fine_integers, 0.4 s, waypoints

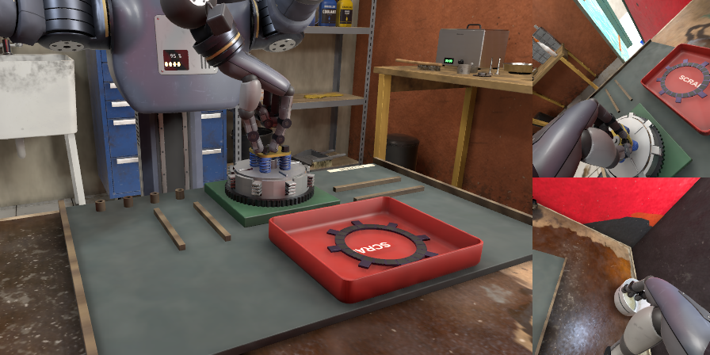R 462 -346 297, 0 0 -100, 92 -39 0, 96, tips 15 -12 123, 21 106 124, 4 106 125, -13 107 122, -28 104 102. L 468 26 109, 1 0 -100, -9 -100 0, 1, tips 15 -35 125, 16 -58 126, 7 -44 74, -10 -40 66, -21 -39 60. Camera 1061 -232 268, -87 38 -31, 40 92 2
46173,-34593,29686,26142,17412,19,9600,1496,-1203,12307,2111,10565,12424,396,10633,12532,-1254,10668,12163,-2814,10436,10223,46794,2632,10870,31379,-1412,111,109,1468,-3478,12485,1574,-5771,12602,664,-4403,7408,-999,-4032,6591,-2134,-3932,5979

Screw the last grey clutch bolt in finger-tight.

46123,-34566,29687,26137,17423,20,9600,1492,-1201,12307,2112,10562,12425,393,10631,12533,-1256,10666,12164,-2816,10434,10224,46686,2714,10790,31405,-880,93,0,1653,-5017,11921,1825,-4362,12055,664,-4353,7158,-999,-4032,6341,-2134,-3932,5779
